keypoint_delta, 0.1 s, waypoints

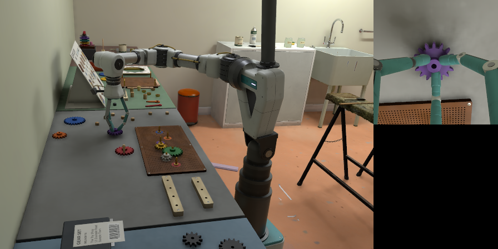R -283 591 1383, 0 100 0, 34 0 94, 17, tips 0 -16 199, 11 6 199, -14 9 199. Base. Camera 625, 2 37 93, 100 -6 0

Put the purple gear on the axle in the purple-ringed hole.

R514457495505500514494500485t500508497i492496497m511493496 B500499500
